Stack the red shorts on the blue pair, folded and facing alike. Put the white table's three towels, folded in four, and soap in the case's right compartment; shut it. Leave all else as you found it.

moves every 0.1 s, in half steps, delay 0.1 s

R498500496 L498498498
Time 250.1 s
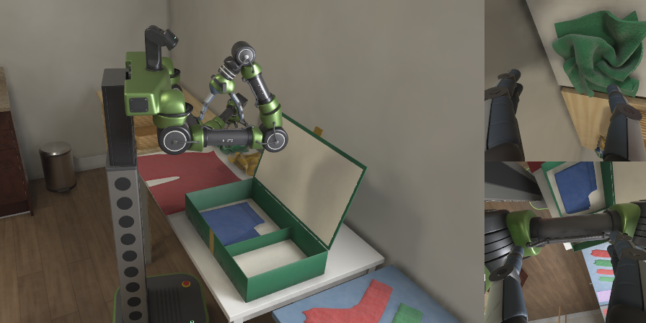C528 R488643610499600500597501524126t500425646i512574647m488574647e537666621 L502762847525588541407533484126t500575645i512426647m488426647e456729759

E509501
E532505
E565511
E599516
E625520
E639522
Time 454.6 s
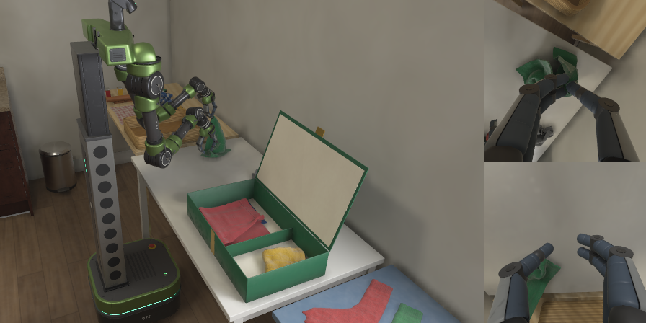C528 R462762777500600500414500449036t500473646i512526646m488526646e411731694 L463741852513599507563486576000t500510644i512497647m488497646e379728794

L500508504
hold
hold
hold
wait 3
R498508505500502500500t500502500i500498500m500498500
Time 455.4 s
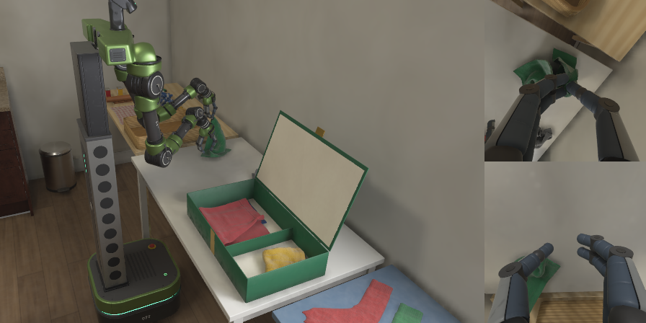C528 R462763779500600500415500448036t500473646i512526646m488526646e411731695 L463743853513599507563487577000t500510644i512497647m488497646e379728794

R495518515503504499500t500504499
R494526524503506499500t500502500
R492528527503508499500
R492530532500510500500
R491532533500512500500
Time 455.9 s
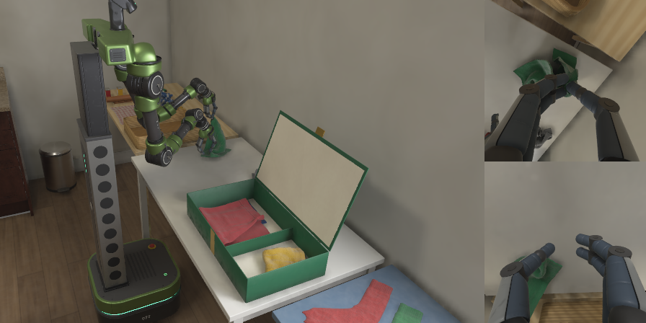C528 R461767782500600501413500451032t500475646i512524646m488524646e411731696 L463743853513599507563487577000t500510644i512497647m488497646e379728794

R492534538500512500500
R490534542500512500500
R490534546500512500500
R488532550500514500500
R489530552501516498500
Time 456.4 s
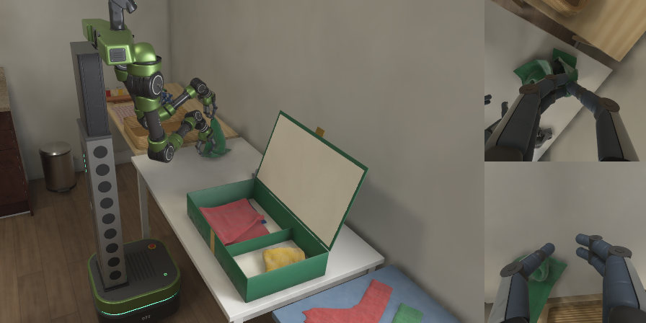C528 R459774791500600500409500459032t500475646i512524646m488524646e413729703 L463743853513599507563487577000t500510644i512497647m488497646e379728794

R489528554503516499500
R489526552503518499500
R489522552502520501500
R488518550500520500500
R489516548500518500500
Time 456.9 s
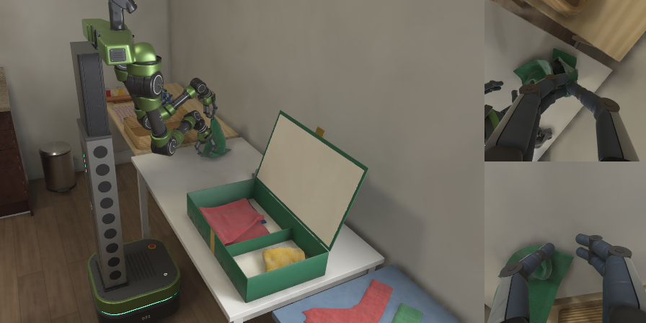C528 R457780803500600501404500471032t500475646i512524646m488524646e415726713 L463743853513599507563487577000t500510644i512497647m488497646e379728794

R491514544500516500500
R492512542500514500500
R492508538502514501500
R493506534502512501500
R495504522
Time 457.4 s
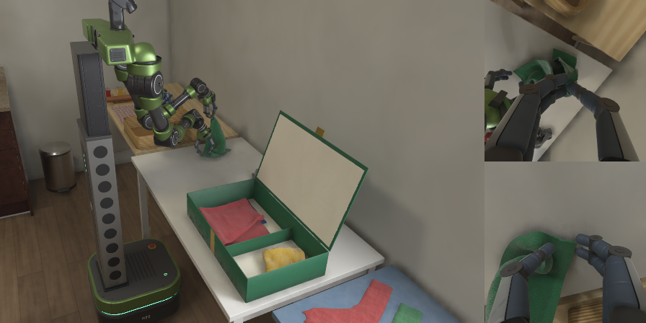C528 R456783811500600500402500481032t500475646i512524646m488524646e416721724 L463743854513599507563487577000t500510644i512497647m488497646e379728794

R498500510500504500500
R497500501
hold
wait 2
R500502500501504498500
R501506503501508498500
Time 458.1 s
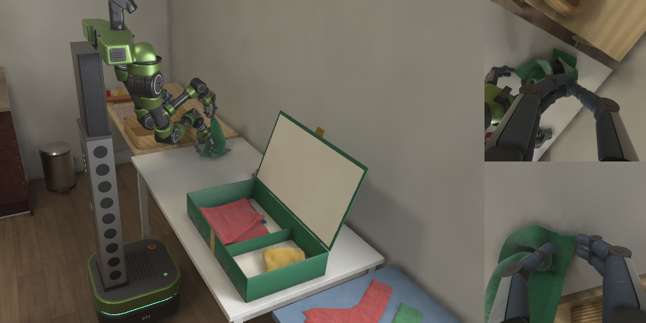C528 R455784814500600500401500485032t500475646i512524646m488524646e416719728 L463743853513599507563487577000t500510644i512497647m488497646e379728794

R501510507500512500500
R500512509500514500500
R500514509500512500500
R499512506500512500500
R500508504
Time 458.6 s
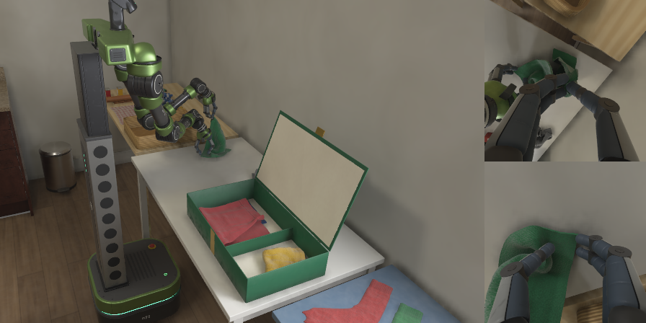C528 R455786816500600500400500492032t500475646i512524646m488524646e417716732 L463743854513599507563487577000t500510644i512497647m488497646e379728794

hold
hold
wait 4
R499500497
R499502497
R499506497
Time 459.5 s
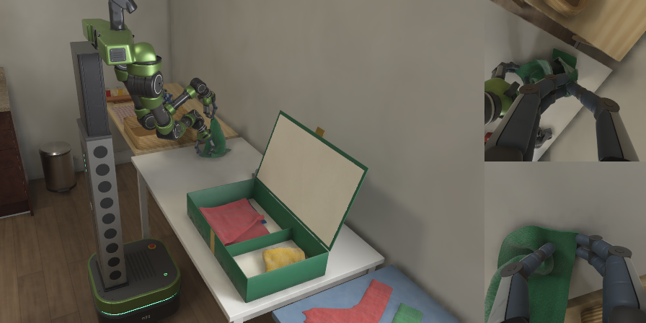C528 R455787817500600500400500496032t500475646i512524646m488524646e417715734 L463743853513599507563487577000t500510644i512497647m488497646e379728794

R499506497
R499506497
R499506497
hold
hold
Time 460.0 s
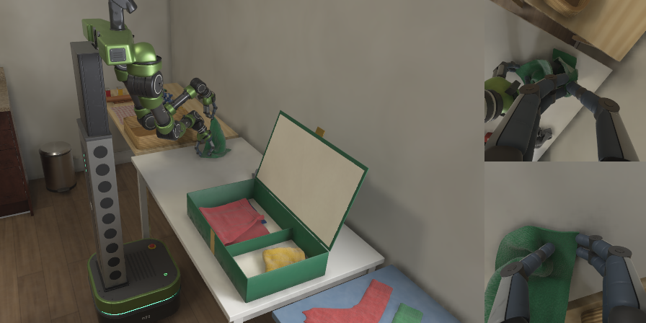C528 R455789817500600500400500496032t500475646i512524646m488524646e417715734 L463743853513599507563487577000t500510644i512497647m488497646e379728794

hold
Rt500505500i500496500m500496500
R499502497
Rt500505500i500495500m500496500
Rt500505500i500495500m500495500
R500504496t500505500
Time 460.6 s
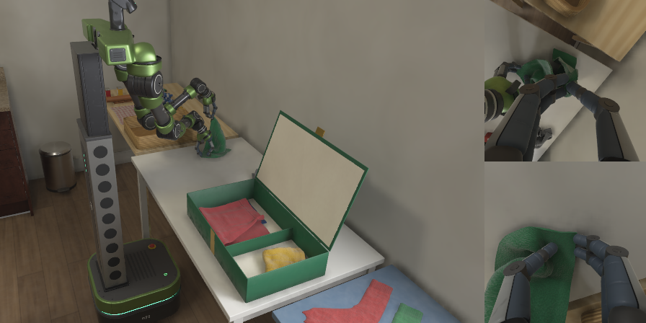C528 R455789817500600500400500496024t500479646i512521646m488520646e417715734 L463743853513599507563487577000t500510644i512497647m488497646e379728794

Rt500505500i500496500m500495500
Rt500505500i500495500m500495500
Rt500505500m500495500
Rt500505500i500495500m500495500
Rt500505500i500495500m500495500
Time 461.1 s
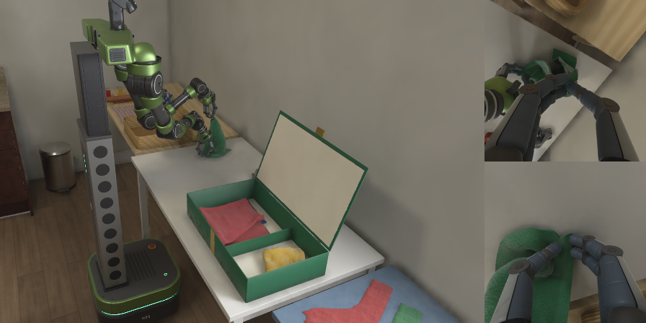C528 R456789817500600500400500496011t500486646i512514646m488514647e418715734 L463743853513599507563487577000t500510644i512497647m488497646e379728794

Rt500505500m500495500
R497504497t500506500i500495500m500494500
Rt500501500i500495500m500494500
Ri500495500m500494500
Ri500494499m500493499
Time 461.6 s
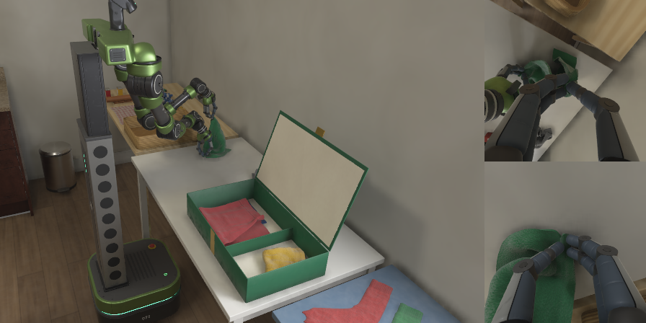C528 R455789817500600500400500496003t500489646i512509647m488508648e418714734 L463743853513599507563487577000t500510644i512497647m488497646e379728794

Ri500494500m500492499
Ri500494500
R500504496i500493500
Rt500507497i500494497m500493497
R500504496t500519491i500485492m500484492
Rt500528484i500478487m500476486
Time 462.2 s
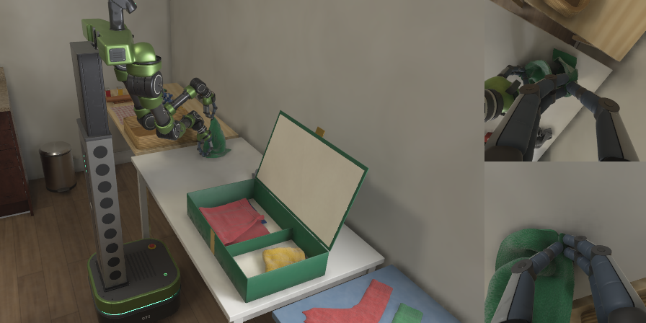C528 R455789817500600500400500496000t500488646i512505648m488504648e417715734 L463743853513599507563487577000t500510644i512497647m488497646e379728794

Rt500530481i500476485m500474484
Rt500525484i500479488m500477486
Ri500480488
R500504496
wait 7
R500506496
hold
R500504496
hold
hold
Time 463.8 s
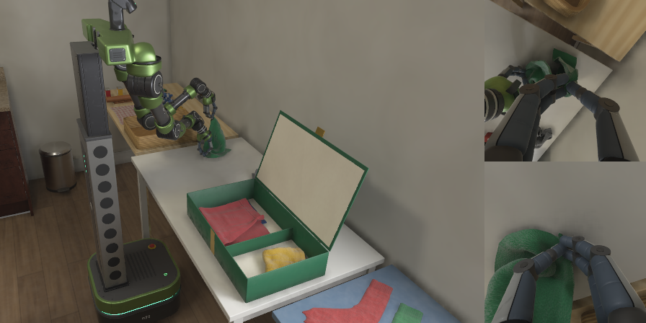C528 R455789817500600500400500495000t500494644i512501645m488500646e418714734 L463743853513599507563487577000t500510644i512497647m488497646e379728794

R500500491500498500500
R501494487500496500500
R502486481500492500500
R505480480500490500500
R503476479500488500500
R505476480500490500500
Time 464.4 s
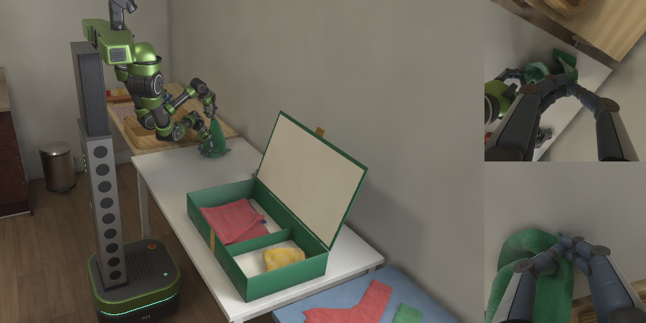C528 R456787815500600500400500491000t500494644i512500645m488500646e417717731 L463743854513599507563487577000t500510644i512497647m488497646e379728794

R504478482500490500500
R502480486500492500500
R502486490
hold
hold
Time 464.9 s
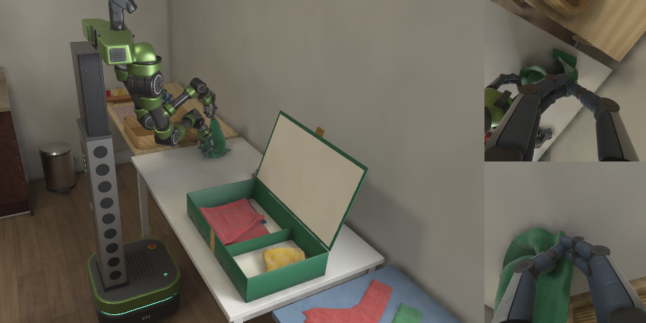C528 R457784812500600500401500485000t500494644i512500645m488500646e417720726 L463743853513599507563487577000t500510644i512497647m488497646e379728794

R499498497
hold
hold
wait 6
R503492488501498498500 L498494495
R507486479501496498500 L499492493
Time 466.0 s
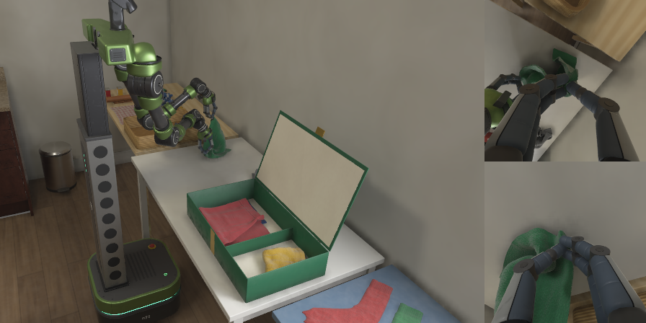C528 R457784812500600500401500485000t500494644i512500645m488499646e417720726 L463743853513599507563487577000t500510644i512497647m488497646e379728794

R511480470 L497488492
R513478466501496498500 L498488490501500498500
R513476466501496498500 L496486489
R513474466501494498500 L496488489
R513474466499494497500 L496486489
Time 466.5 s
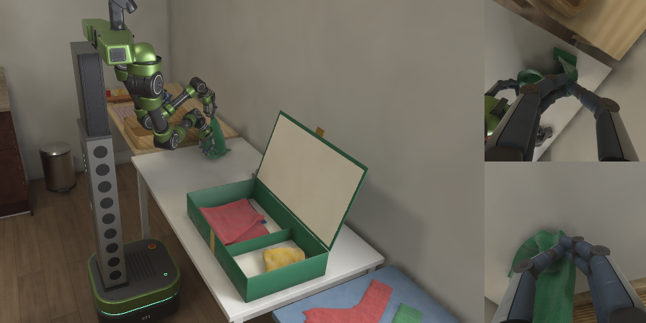C528 R459780807501600501402501483000t500494644i512500645m488499646e416723721 L463741852513599507563486577000t500510644i512497647m488497646e379728794

R514472465500494496500m500479487 L497486488501500498500
R514470465 L497484488
R515468463502494496500 L496484485501502498500
R515466463501494498500 L496482485501502498500
R515464463501494498500 L496480485
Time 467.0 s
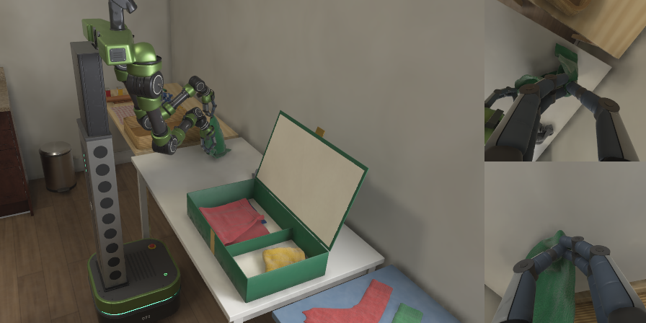C528 R462774800503600501402503479000t500494644i512500645m488499646e416726714 L462739851514599507563485576000t500510644i512497647m488497646e379728793

R516462461502494496500 L496478485501500498500
R516458461502494496500 L495478482501500498500
R516456461502496495500 L496476480502500496500
R517452464502498495500 L494476480
R517450464502498495500 L495474478502502496500
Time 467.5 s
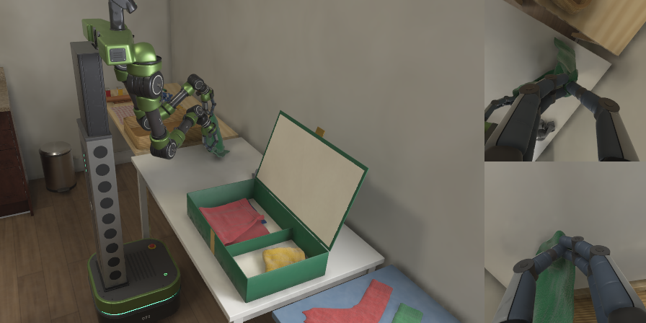C528 R465767793505600503403506475000t500494644i512500645m488499646e415728708 L462735848516598508563484576000t500510644i512497647m488497646e378728793

R517448464502498495500 L495472478
R517446464502498495500 L496470476503502497500
R518444464502498495500 L496468474
R518442466502498495500 L496468474502500496500
R518440466501498492500 L495468473502500496500
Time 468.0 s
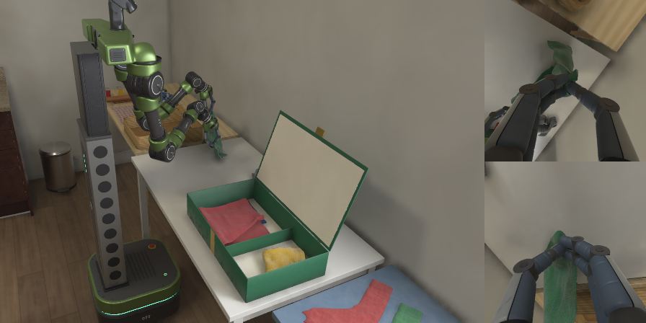C528 R469756786509599505404510473000t500494644i512500645m488499646e414729703 L461729843518598509563482575000t500510644i512497647m488497646e378728791

R518440466501498492500 L495468473502502496500
R518438466 L493468473502502496500
R517440468502498495500 L493470473502502496500
R516440470502498495500 L493472473502500496500
R516442470503498493500 L493474473502500496500
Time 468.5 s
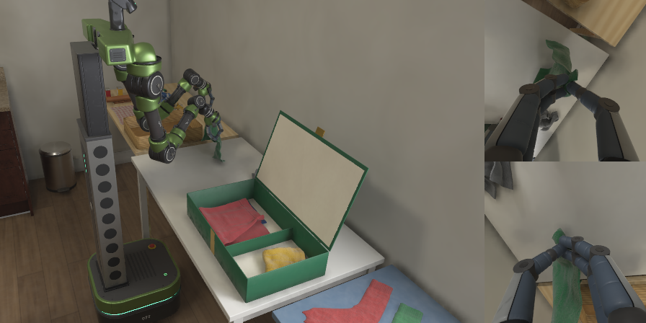C528 R473744779514599506405515472000t500494644i512500645m488499646e415729702 L460723838520597510563479574000t500510644i512497647m488497646e378728790

R514444469503500493500 L492476474502502496500
R515446472503500493500 L491476476
R515448472503500493500 L491478476503502497500
R514450474503500493500t500520488 L491478476
R513450475 L491480476503502497500
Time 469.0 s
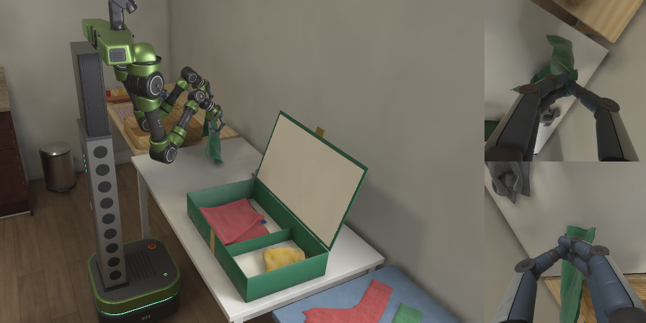C528 R477732774518598509406520472000t500498641i512498644m488497645e416729701 L459718833523597511564477573000t500510644i512497647m488497646e378729789

R513452477502500495500t500520487i500484490m500485489 L490480478502502496500
R512454479502500495500 L490482478
R512456479502500495500 L490484478502502496500
R511458481502500495500t500515491i500487493m500489493 L489484480
R511460481502500495500t500509495i500493496m500494496 L489484480
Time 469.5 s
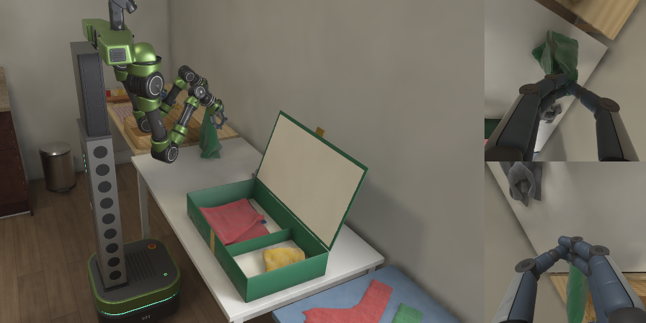C528 R480723769522597511407524472000t500498641i512498644m488497644e418729702 L457714829525596512564474572000t500510644i512497647m488497646e378729788

R510462483502500495500t500503499i500498499m500498499 L491486481501500498500
R510462483502500495500t500497501i500502501m500503501 L491486481502502496500
R510464483502500495500t500494502i500504501m500504501 L490488482
R509464484502500495500i500503501m500504501 L490488482
R507466485 L490488484501500498500
